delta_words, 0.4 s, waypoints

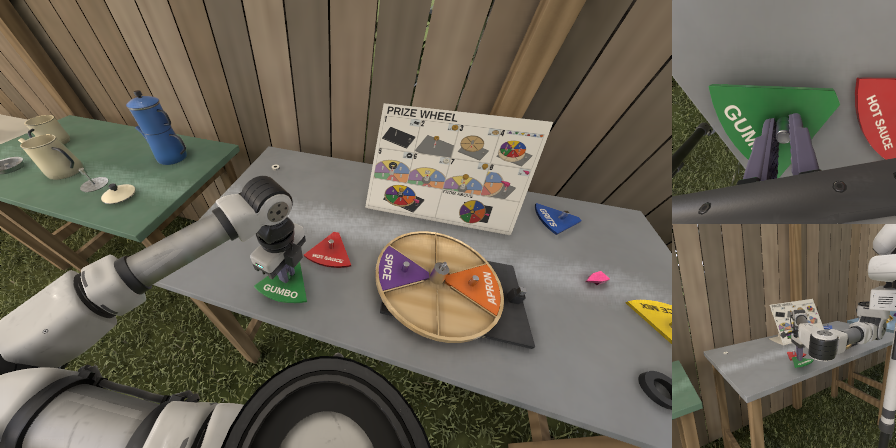R -113 499 310, 0 100 1, 51 0 86, 12. Base. Camera 549, 0 73 68, 100 0 0

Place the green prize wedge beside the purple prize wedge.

R right 142 up 45 near 12 cw 14 close 12 B500500500
